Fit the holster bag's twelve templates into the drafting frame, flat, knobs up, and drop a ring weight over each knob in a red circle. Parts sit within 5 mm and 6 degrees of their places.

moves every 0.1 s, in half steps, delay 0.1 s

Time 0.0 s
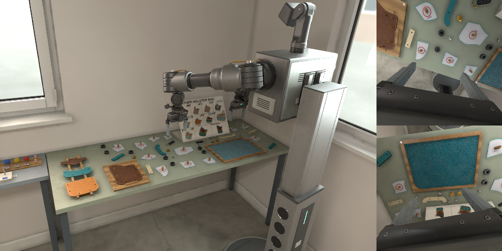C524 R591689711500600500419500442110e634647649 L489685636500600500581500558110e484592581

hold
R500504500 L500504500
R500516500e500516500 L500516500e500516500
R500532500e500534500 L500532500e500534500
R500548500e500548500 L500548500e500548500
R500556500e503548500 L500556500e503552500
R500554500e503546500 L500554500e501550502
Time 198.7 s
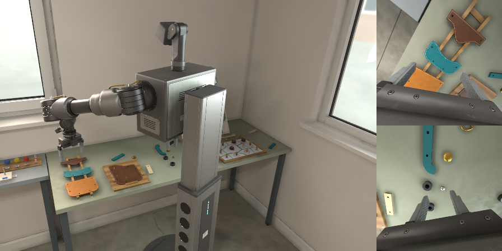C524 R480724657499600500573500569052e513632706 L346712597500600500562500578110e357619543

R474536485500508500500
R490524495
hold
R502504499
hold
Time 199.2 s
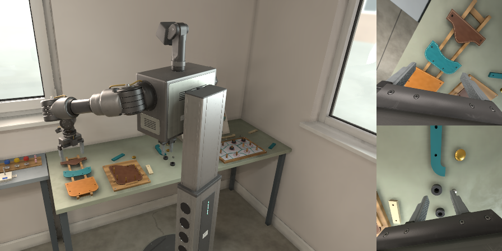C524 R475731655500600500576500565052e506638702 L346712597500600500562500578110e357619543

hold
R500500500
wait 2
R494512500
R492524499
R492538499
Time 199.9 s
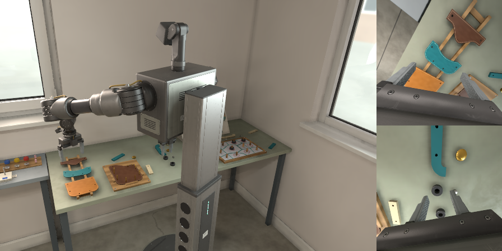C524 R474732654500600500576500565052e506638702 L346712597500600500562500578110e357619543

R493542501
R497538500
R500524500
R502512499
hold
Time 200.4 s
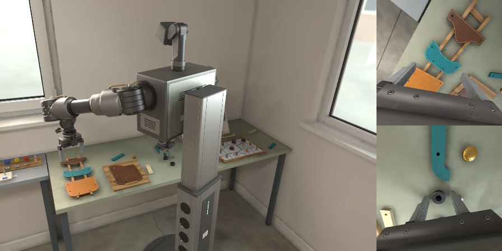C524 R473741654500600500576500565052e506643699 L346712597500600500562500578110e357619543

hold
R500500500500500500460
R500500500500500500460
R500500500500500500460
R500500500500500500465
hold
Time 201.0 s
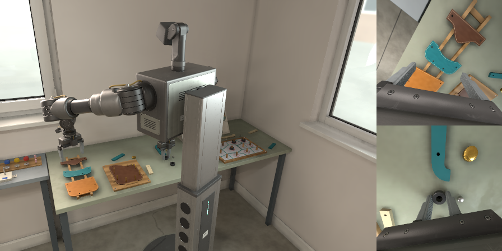C524 R473741654500600500576500565031e506643699 L346712597500600500562500578110e357619543

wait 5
R500492500
R503478500
R508450501
R520428504
R547422509
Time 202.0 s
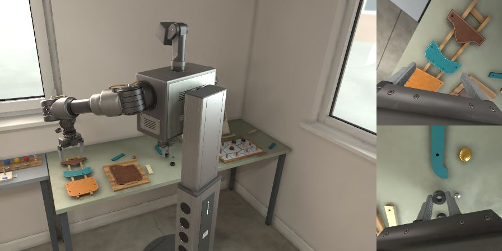C524 R474734654500600500576500565031e507641700 L346712597500600500562500578110e357619543

R578432518e558452534
R609458526e600460531
R630478529e639464524
R641490530e669464511
R645490531e686452496
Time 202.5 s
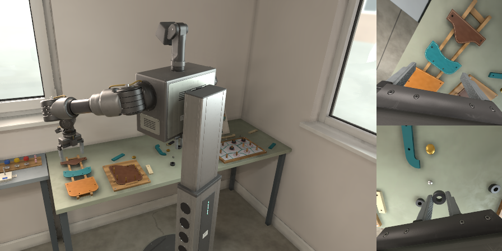C524 R497722660500600500576500565031e525631708 L346712597500600500562500578110e357619543

R644490533e694436481
R642490531e683420465
R642494531
R641496532
R644498533
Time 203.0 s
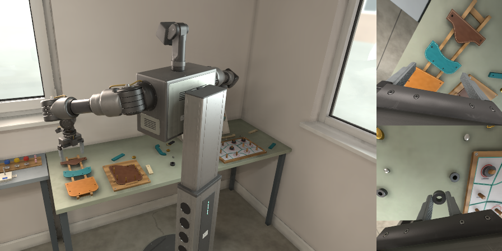C524 R532721667500600500576500565031e569615702 L346711597500600500562500578110e357619543

R644498533
R642502534
R642506534
R641508532
R642508531
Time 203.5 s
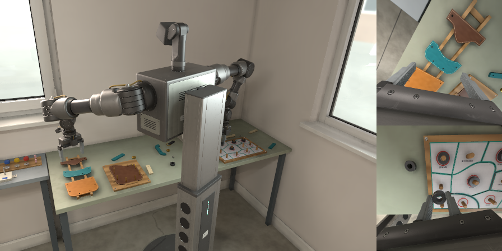C524 R567721676500600500576500565031e589595691 L346712597500600500562500578110e357619543

R642508531
R639508531
R630508529
R614512526e485532516 Le500500500
R584522518
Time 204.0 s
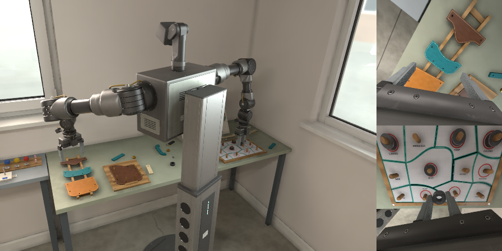C524 R601724683500600500576500565031e591592689 L346712597500600500562500578110e357619543

R556532510
R526528506
R511518501
R502508499
hold
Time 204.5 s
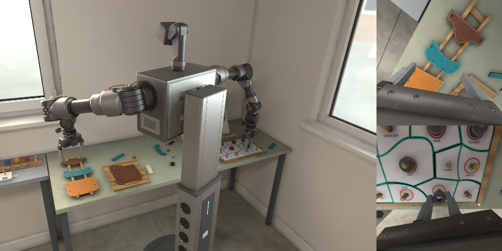C524 R611729686500600500576500565031e588601692 L346712597500600500562500578110e357619543

hold
hold
R500500500
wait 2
R500502500
R500506500
R499510498
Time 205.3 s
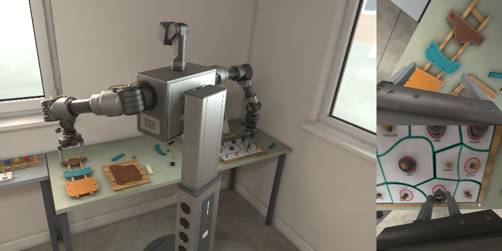C524 R611730686500600500576500565031e587602692 L346712597500600500562500578110e357619543

R499512498
R500516500
R500522500
R500526500
R500524500
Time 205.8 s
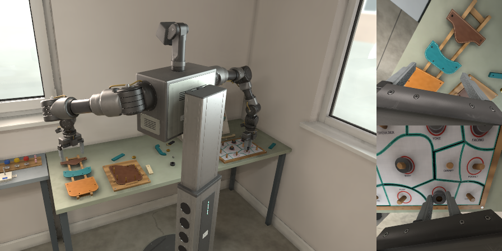C524 R611734686500600500576500565031e587606692 L346712597500600500562500578110e357619543

R502516499
R502510499
hold
hold
hold
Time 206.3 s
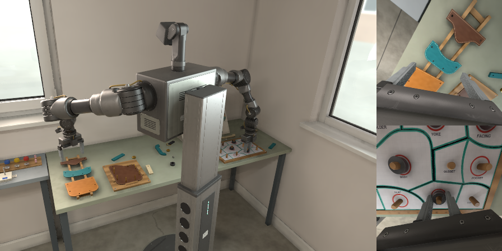C524 R611737686500600500576500565031e586611692 L346712597500600500562500578110e357619543

R500500500500500500511
hold
hold
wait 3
R497490500
R496476498500500500510
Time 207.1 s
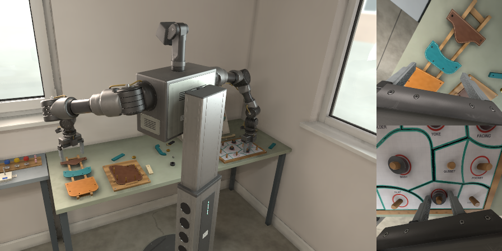C524 R611738686500600500576500565042e586611692 L346712597500600500562500578110e357619543

R486450496
R471432488
R441432477
R411450463
R383470455
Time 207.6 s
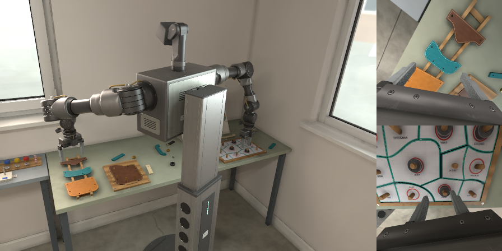C524 R606726683500600500576500565052e589596691 L346712597500600500562500578110e357619543

R369482449
R364490448
R361490445
R360492446
R361492445
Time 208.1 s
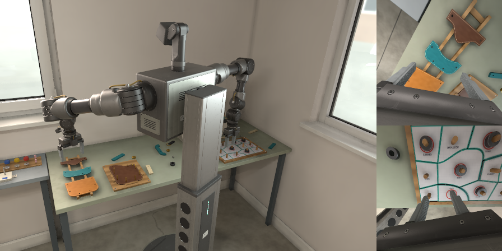C524 R574721671500600500576500565052e589592691 L346712597500600500562500578110e357619543

R362496447
R361500445
R364504445
R363506444
R364508445
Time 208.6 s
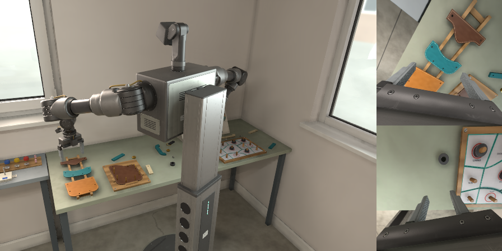C524 R540720658500600500576500565052e579612697 L346711597500600500562500578110e357619543

R364508448e271638540
R368510453e228600527
R369510454500500497500e203550506
R376512456e222508482
R388516459502500496500e277494464
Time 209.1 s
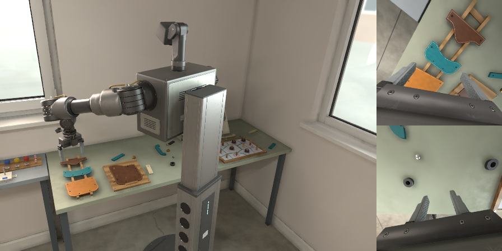C524 R507722644498600499576502565052e526639703 L346712597500600500562500578110e357619543

R413528466e367504461
R441540474
R471538488
R489528496
R497514500
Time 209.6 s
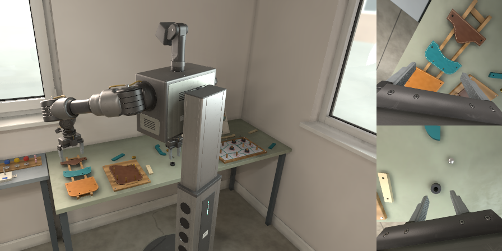C524 R487729637500600500576500565052e494642696 L346712597500600500562500578110e357619543

hold
R500500500
hold
hold
hold
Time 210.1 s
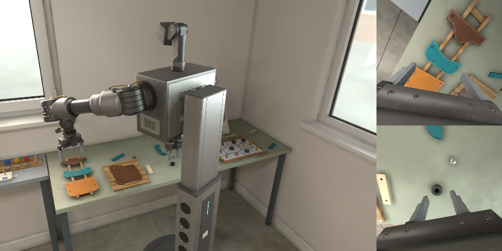C524 R487731637500600500576500565052e496643696 L346712597500600500562500578110e357619543

R496512498
R492524497
R492538497
R496542498
R498536501
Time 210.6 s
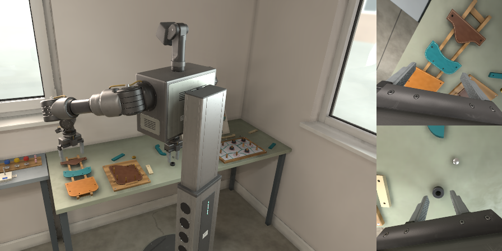C524 R485735637500600500576500565052e497645695 L346712597500600500562500578110e357619543

R500524500
hold
hold
R500500500
R500500500500500500460
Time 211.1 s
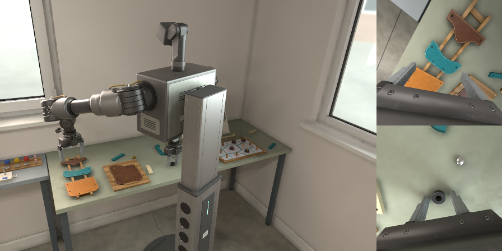C524 R485740637500600500576500565052e500648694 L346712597500600500562500578110e357619543

R500502500500500500460
R500502500500500500460
R500500500500500500465
hold
hold
hold
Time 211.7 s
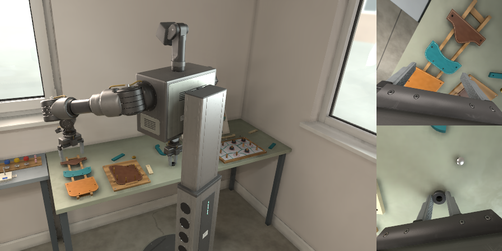C524 R485741637500600500576500565031e500648694 L346712597500600500562500578110e357619543

hold
R500492500
R503478500
R507448505
R517426514
R537420534e511442538
R564434553e563438552
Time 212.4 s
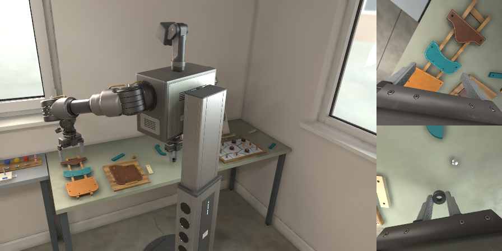C524 R486732638499600500576501565031e498644696 L346712597500600500562500578110e357619543

R591456572
R610476580
R626488579
R629490574
R634490567
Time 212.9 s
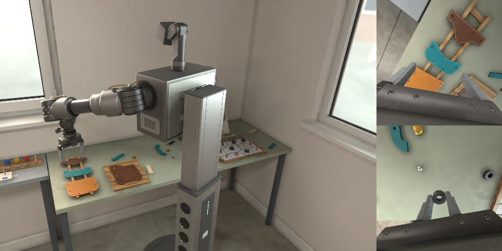C524 R508722654500600500576500565031e533629708 L346712597500600500562500578110e357619543

R634490559
R638496551
R641500545
R645506537
R646508526
